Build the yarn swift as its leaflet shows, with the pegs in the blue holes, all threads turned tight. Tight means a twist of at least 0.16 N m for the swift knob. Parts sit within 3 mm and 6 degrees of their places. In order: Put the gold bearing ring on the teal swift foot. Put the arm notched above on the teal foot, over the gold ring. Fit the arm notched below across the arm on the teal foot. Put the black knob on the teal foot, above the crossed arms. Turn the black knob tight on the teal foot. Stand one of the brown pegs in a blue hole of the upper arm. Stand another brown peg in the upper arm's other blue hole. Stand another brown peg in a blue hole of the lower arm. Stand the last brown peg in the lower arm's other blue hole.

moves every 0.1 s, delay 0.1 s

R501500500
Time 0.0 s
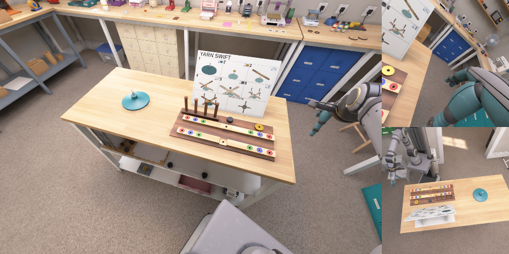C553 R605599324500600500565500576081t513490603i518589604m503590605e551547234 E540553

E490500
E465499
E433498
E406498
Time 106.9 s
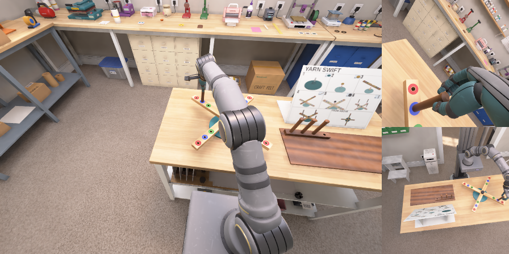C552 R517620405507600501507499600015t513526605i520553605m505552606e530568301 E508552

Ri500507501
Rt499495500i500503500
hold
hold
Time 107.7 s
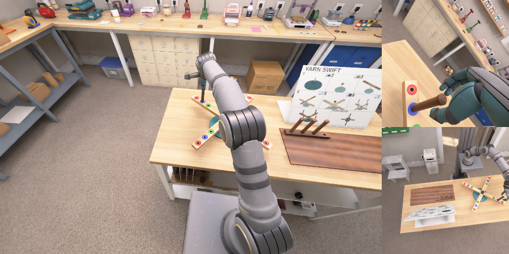C552 R517617405507600501507499600034t512516604i520562605m505562605e530568301 E508552

R537466486500503501500t500502500i500499500m500498500
R553475480501504501500t500502500m500499500
R565487476501506501500t500505500i500498500m500497500
R571494474501506501500t500500501i500500501m500500501
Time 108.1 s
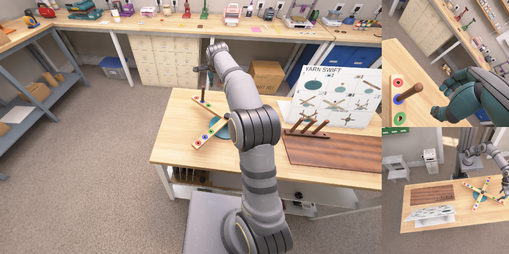C552 R528607400506600501511498599029t513519604i520561605m505561605e534563297 E508552

R573498473500506501500t500504500i500498500m500498500
R573499473500506501500t500497500i500500501m500501500
R573499473500506501500i500499500
R573500473500506501500
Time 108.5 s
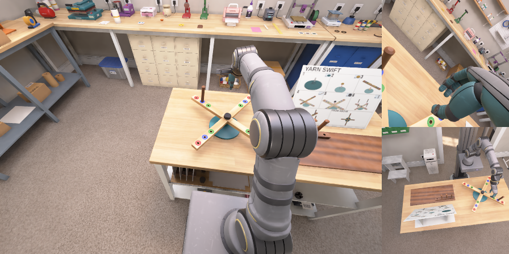C552 R550607392505600502517498598026t513521604i520560606m505560605e541556288 E508552

R573500473500506501500
R573500473500506501500
R573500473501506501500i500501500
R573500473501506501500
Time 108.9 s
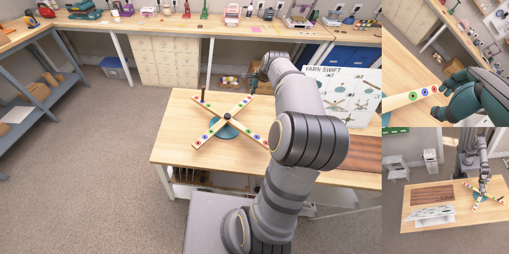C552 R573607384504600502524497597029t513519604i520559606m505560605e547552282 E508552

R573502473501506501500
R573503473500506501500
R573505473500506501500
R573507473500506501500
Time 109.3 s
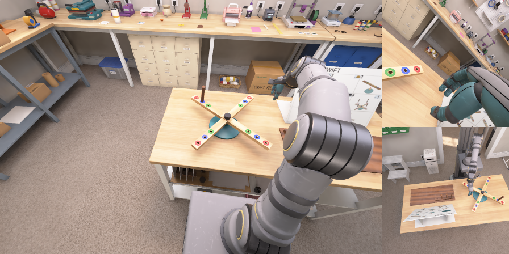C552 R596607376503600502530497595029t513519604i520560606m505560605e553552280 E508552

R572512474501506501500
R571516474501507501500
R564523476501506500500
R554529480501506500500
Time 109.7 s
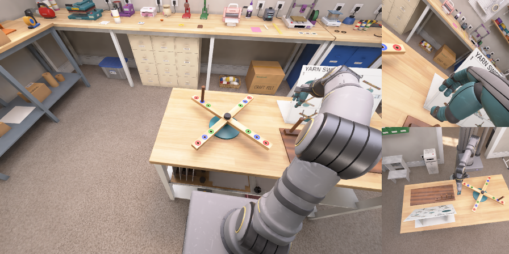C552 R618611368501600503536497593029t513519604i520560606m505561605e560554281 E508552

R540531485
R524528491500503500500
R512520496500502500500
R505512498
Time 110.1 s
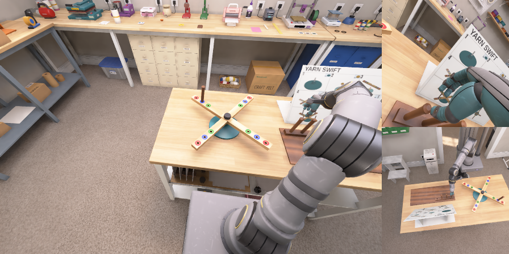C552 R630618362502600503542496591029t513519604i520560606m505561605e565555283 E508552

hold
hold
hold
hold
hold
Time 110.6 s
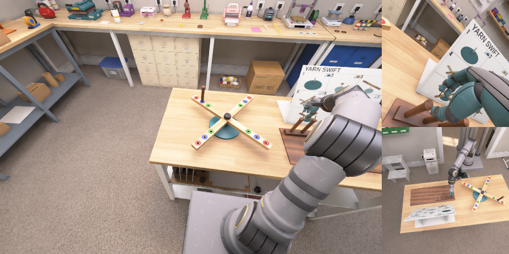C552 R631620361502600503542496590029t513519604i520560606m505561605e566555283 E508552

hold
R499499501
hold
hold
R499500501
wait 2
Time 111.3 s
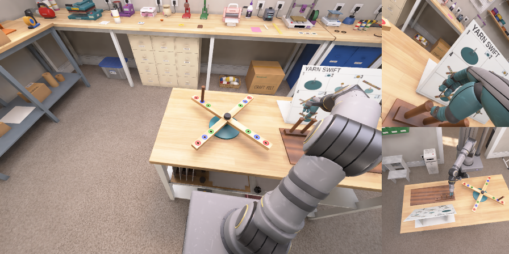C552 R631620362502600503542496590029t513519604i520560606m505561605e566555283 E508552

hold
R499507498
R498514496
R498522496
R498526498t500502500i500496500m500498500
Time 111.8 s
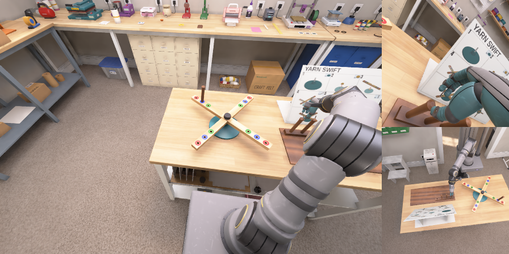C552 R630622361502600503542496590029t513519604i520560606m505561605e566555283 E508552

R499524499t500504500i500494500m500496500
R499519500i500494500m500496500
Rt500504500i500494499m500496500
R500506500t500503500i500494499m500496500
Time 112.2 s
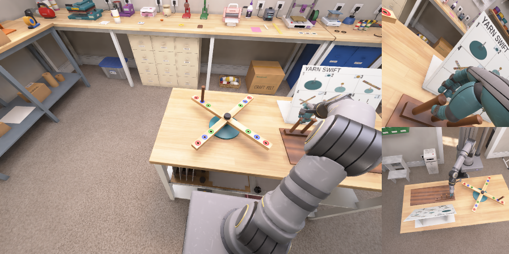C552 R630629361502600503542496590022t513522604i520555606m505557605e568556283 E508552

Rt500503500i500495500m500496500
Rt500503500i500496500m500496500
Rt500504500i500496500m500495500
Rt500504500i500495500
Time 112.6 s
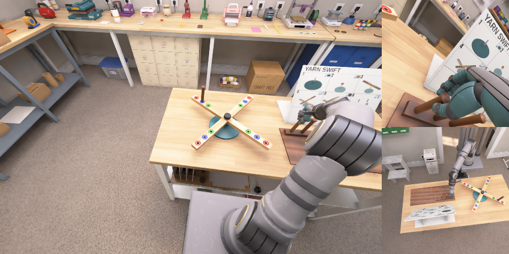C552 R630630361502600503543496590014t513525604i520550605m505553605e568556284 E508552

Rt500502500m500495500
Rt499500500i500498500m500499500
Rt500505499i499499499m500498499
Rt501510497i499498499m500497498
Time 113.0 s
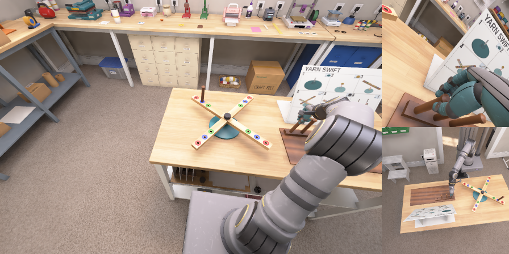C552 R630630361502600503542496590010t513525605i520546606m505550606e568556284 E508552

Rt501513496i499497498m500495497
Ri499496498
R500498500i499495498m500493497
R500490500i499496499
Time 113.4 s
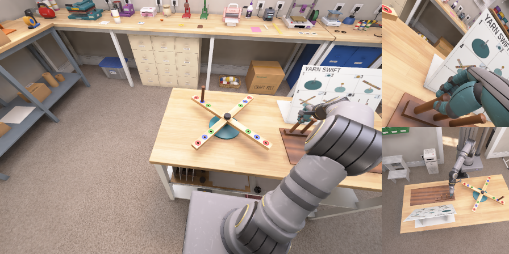C552 R630630361502600503542496590007t513528604i520545605m505551605e568556284 E508552

R499479500
R495464499500499500500
R488454496500497500500
R473453491500495500500
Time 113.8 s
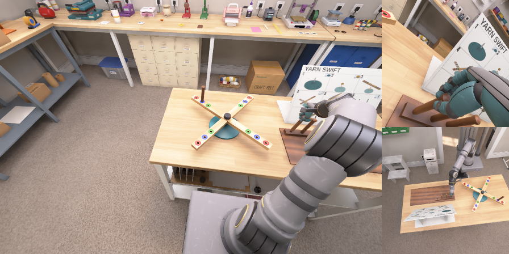C552 R629625361502600503542496591007t513528604i520544605m506551605e566555283 E508552

R458459487500493500500
R446469483500492501500
R440477481500491501500
R437484480499491501500
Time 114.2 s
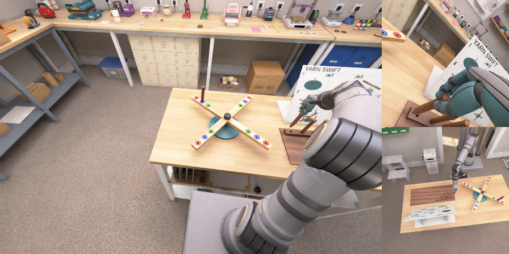C552 R619612357502600504536496593007t513528604i520544605m506551605e559549275 E508552

R435489480499491500500
R434492480499491500500
R436495480500491500500
R441497482500492501500
